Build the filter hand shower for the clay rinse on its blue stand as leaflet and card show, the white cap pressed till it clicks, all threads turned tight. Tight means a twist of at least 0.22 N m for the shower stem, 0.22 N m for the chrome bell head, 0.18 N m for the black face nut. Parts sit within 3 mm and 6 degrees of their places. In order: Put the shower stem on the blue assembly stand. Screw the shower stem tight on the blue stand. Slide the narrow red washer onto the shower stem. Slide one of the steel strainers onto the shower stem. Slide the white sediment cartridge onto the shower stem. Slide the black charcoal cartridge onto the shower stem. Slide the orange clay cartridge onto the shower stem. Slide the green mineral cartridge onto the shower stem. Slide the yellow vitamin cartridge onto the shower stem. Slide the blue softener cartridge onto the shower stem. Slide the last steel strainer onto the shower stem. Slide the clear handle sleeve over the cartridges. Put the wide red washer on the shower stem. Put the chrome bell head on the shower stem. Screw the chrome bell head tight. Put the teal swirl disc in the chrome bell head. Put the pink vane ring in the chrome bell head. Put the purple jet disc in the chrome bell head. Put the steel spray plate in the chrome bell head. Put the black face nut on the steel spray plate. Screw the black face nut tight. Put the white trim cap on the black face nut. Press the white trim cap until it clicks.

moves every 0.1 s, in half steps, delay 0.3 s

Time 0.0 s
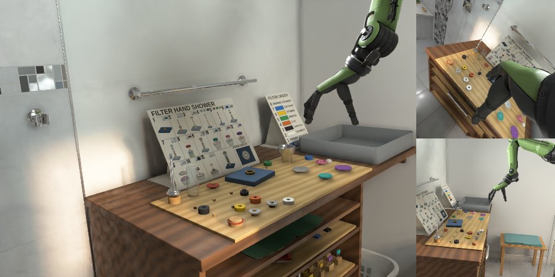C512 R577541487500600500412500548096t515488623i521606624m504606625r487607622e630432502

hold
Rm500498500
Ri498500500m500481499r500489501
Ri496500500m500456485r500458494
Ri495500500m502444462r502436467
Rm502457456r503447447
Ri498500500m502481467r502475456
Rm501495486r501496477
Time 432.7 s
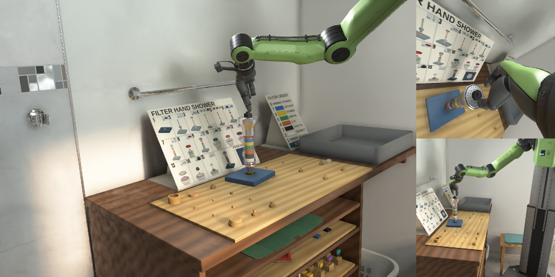C512 R531538560521598506496495600022t515521624i515574626m506543574r490540566e596493533

R498500499500500500500
R500500500
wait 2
R500502500
R498512499499498502500t500501500
R499524497500498504500
R501526498500498504500
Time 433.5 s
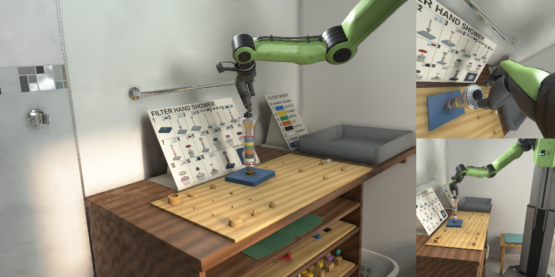C512 R530538559521597507492495600022t515522625i515574626m506543574r490540566e597493533

R501522498500498504500
hold
hold
hold
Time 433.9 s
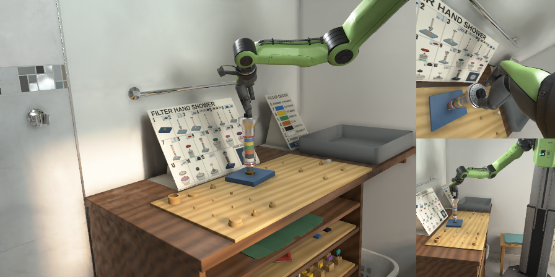C512 R530542559519598507491495599021t515522625i515574626m506543574r490540566e598494533

Rt500499500
Rt500503500i500494500
Rt501504500i500493500
Ri500492500
Rt501505500i501493500
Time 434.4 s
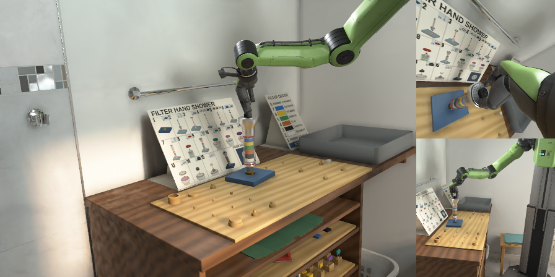C512 R530543559518598507490495599020t514523624i515574626m506543574r490540566e599495533

Rt501504500i500497500
Rt501505500
Rt501505500
Rt501505500i500498499
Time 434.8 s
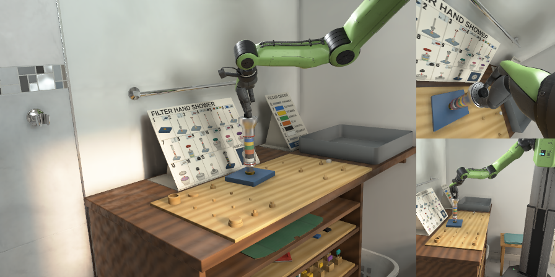C512 R530543559518598507490495599015t514525624i515568627m506543574r490540566e598495533

Rt501506498i501489497
Rt502517494i504477492m500500497r500500497
Rt503527489i506467486
Rt504530488i506465485m500500497r500500497
Rt504530488m500500497r500500497
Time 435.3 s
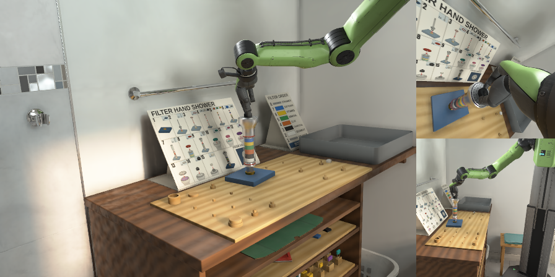C512 R530543559518598507490495599011t514529625i515566626m506543574r490540566e598495533

R503502499501506503500m500500497r500500497
R503502499500516504500m500500497
R504502500499534511500m500500497r500501497
R504502500501550516500
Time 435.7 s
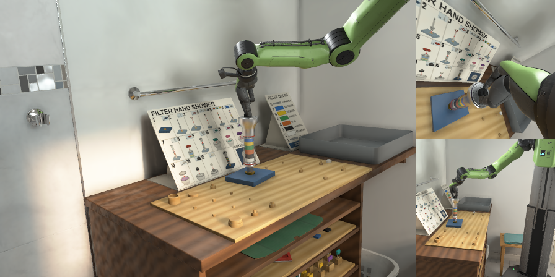C512 R530543559518598507491495599009t514530624i516564626m506544570r490540562e599495533

R504502500503550517500t506530488m500500497r500501497
R505500498502542514500
R505500498503524508500t511530488m500500497r500501498
R504502497501510503500
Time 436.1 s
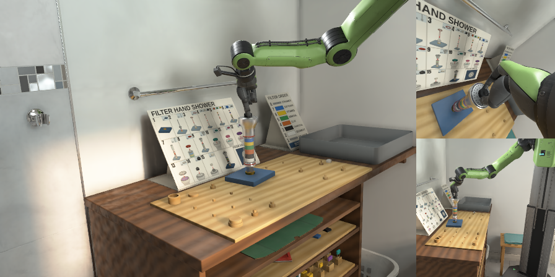C512 R530543559510599504517495598009t510530624i517564626m506544567r490541559e596494531

Rt514531488m500501498r500501499
hold
hold
R504502495501508503500t515530488i504470486r500501499
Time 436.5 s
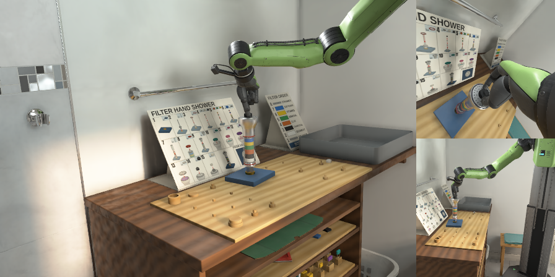C512 R530543560505600504531495595009t508529624i517563626m506544564r490542557e594494530

R504502495504518506500
R507502495506526514500
R508502493508530520500t516530488i504471487
R505502494506522514500
hold
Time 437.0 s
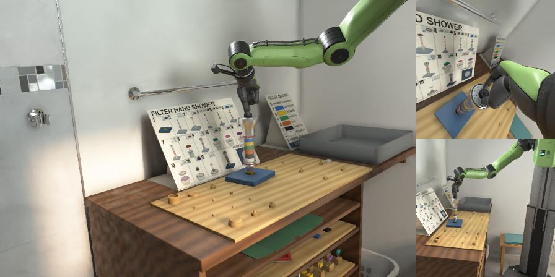C512 R530543560503600505536495593010t509529624i517563626m506545563r490543556e594494530

hold
hold
R504500491t494513495i504475489
R500498487t492506498
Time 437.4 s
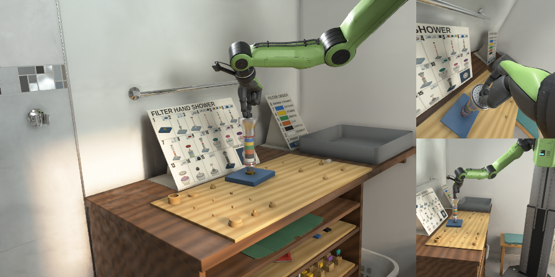C512 R530543560494599509548495587009t517530624i517562626m506545563r490544555e595495530

Rt493506498
Rt494508497i505477489
R500500487i505476488
Rt494509496
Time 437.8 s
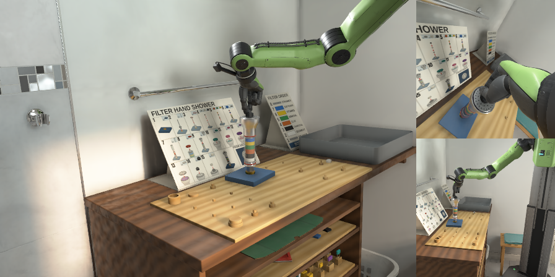C512 R531544561494599509549495587000t525550618i517553624m506545563r490544555e595494530

R499500488i505475488
R497500492499502502500t494510496
R497500496501504503500
R496498498501504503500t494511495i505474487
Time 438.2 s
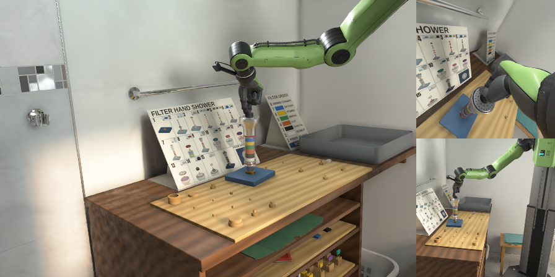C512 R530543561494599509549495587000t525550618i517553624m506545563r490544555e595494530

R496496498501504503500
R497492501503504504500t494511494
R498484499503508504500t494512494i505473487
R497474496501514503500t490491505i499503501m500499511r500497511
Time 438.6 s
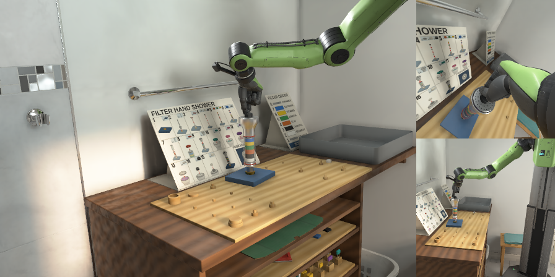C512 R530544562493599510551495586000t525550619i517553625m506545563r490544555e594494530

R497472496501516503500t490492505
R501476498502514501500t490495504
R500484500502508501500t494497501i501495499
R500492500500504500500t500511495i503483494m500500499r500500498
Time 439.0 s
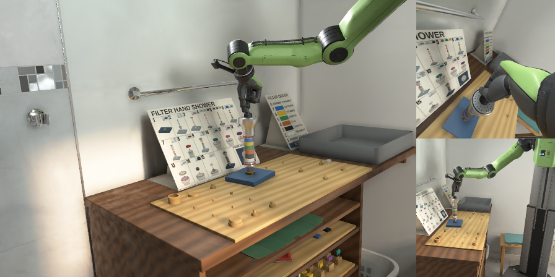C512 R529541562492599512556495582000t525547621i517551625m506544565r490543557e593493530

Rt502522489i505474488m500500497r500500497
Rt502525488i505473487
Rt501517493i503482492m500500497r500500497
R496496494498498499500t501512495i502487494
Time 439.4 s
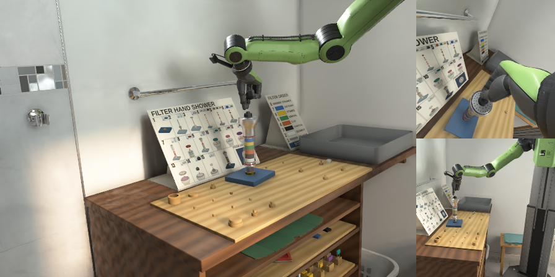C512 R529538562492599513562495578000t516541624i517552626m506544574r490540566e591492530

R491488482496492498500t501500498i501499498m500499500r501500500
R481484466492480498500t500485500i499515501m500500503r500500503
R473486447488468497500t500478500i499522501m500500504r500500504
R467488435487458496500i498520501
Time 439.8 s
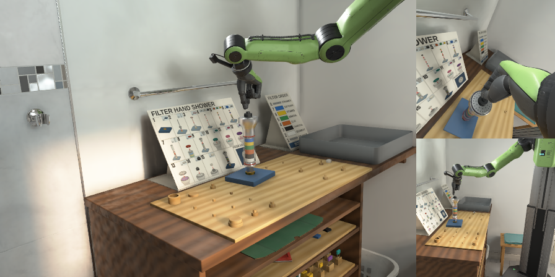C512 R529537562492599512562495579000t515542623i517551625m506544570r490541562e591491530

R467488430485454495500t500489501
R470490430487452496500
R473492429488452497500
R476490430490452497500t500501500
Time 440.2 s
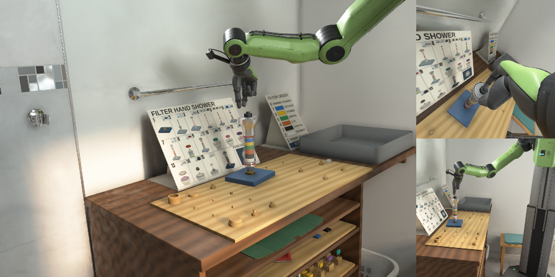C512 R524534552493600503544500590018t515524623i516570626m506543574r490540565e590493527

R477488429490450497500i500499500
R479488429493450496500
R482486429495450497500
R485484430496450500500
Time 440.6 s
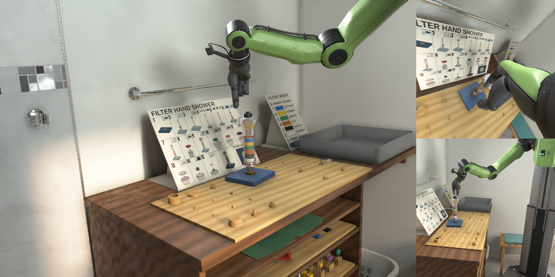C512 R519532537497600493511507599023t515520624i515573626m506543574r490541566e590496523

R488484429496450500500i500499500
R490482430497452501500
R491480431499450502500
R495480433501450503500
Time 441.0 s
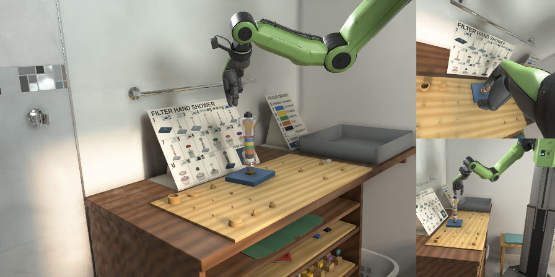C512 R515529522502599489475511596022t515521624i515573626m506543574r490541566e591499519

R497480434503450504500
R499478435505452504500
R500476436505452504500
R501476438505452507500
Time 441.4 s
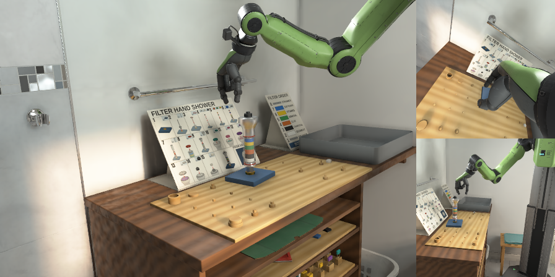C512 R514525508505599490442511581022t515521624i515572626m506543574r490541566e592502514

R503476444507456508500
R506482452507462508500
R503490466504472506500
R502498479503484504500
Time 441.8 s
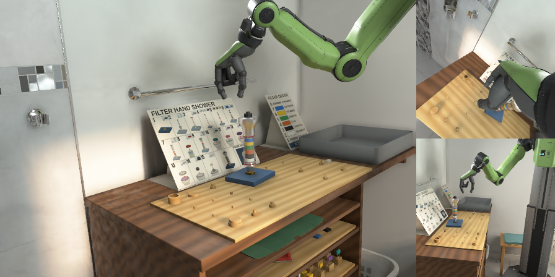C512 R514521497505600495420507560022t515521624i515572626m506543574r490541566e594505509

R501500489
R500500496500498500500
hold
hold
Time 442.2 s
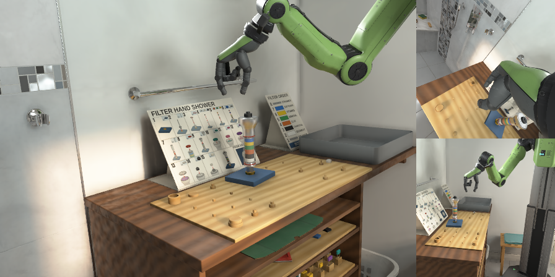C512 R515518489500600500407500538022t515521624i515572626m506543574r490541566e596507506

B500500498
B500500490
B500500477
R501500503 B500500462
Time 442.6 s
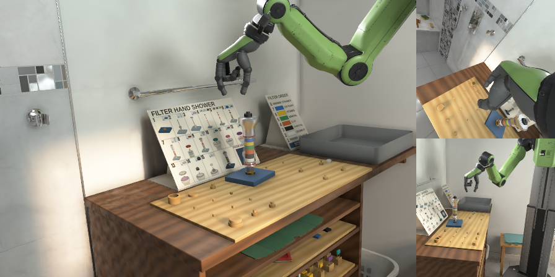C512 R515518488500600500407500537022t515521624i515572626m506543574r490541566e596507506

B500500449
R503500504 B500500438
B500500431
B500500426
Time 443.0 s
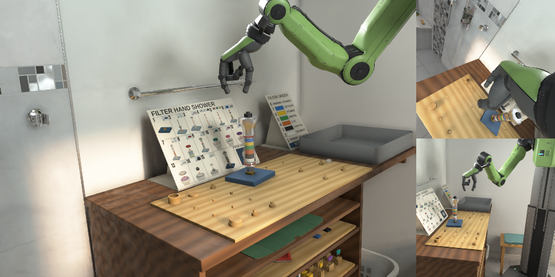C512 R517518497500600500409500542022t515521624i515572626m506543574r490541566e599507510

B500500422
B500500422
R502498501 B500500425
B500500432
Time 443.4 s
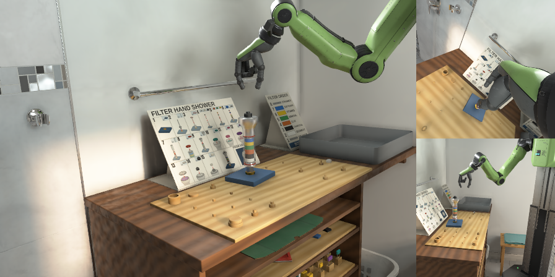C512 R531518530500600500421500561022t515521624i515572626m506543574r490541566e612507522

B500500439
B500500449
R498500499 B500500462
B500500476
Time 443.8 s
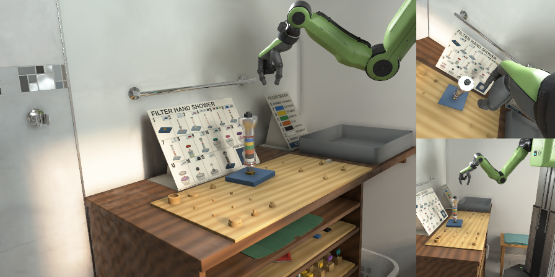C512 R549518554500600500434500575022t515521624i515572626m506543574r490541566e629507533

R498500499
R497500496
hold
hold
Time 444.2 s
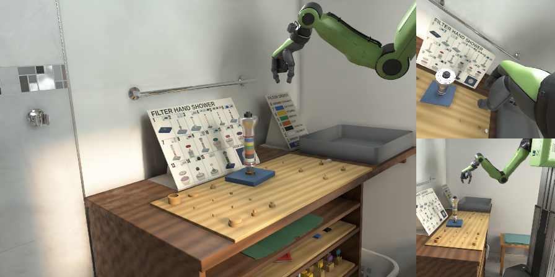C512 R562518567500600500443500582022t515521624i515572626m506543574r490541566e639507537

hold
hold
R514508507500506500500
R528520516500512500500
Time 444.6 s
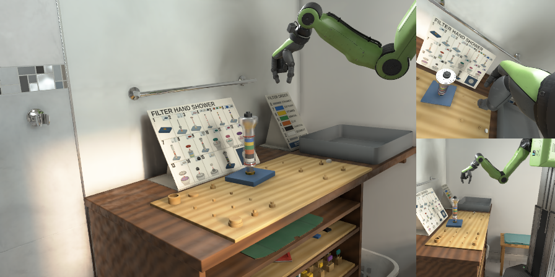C512 R562518567500600500443500582022t515521624i515572626m506543574r490541566e639507537

R545546526500520500500
R559572534500524500500
R566588537500524500500
R566590539500522500500
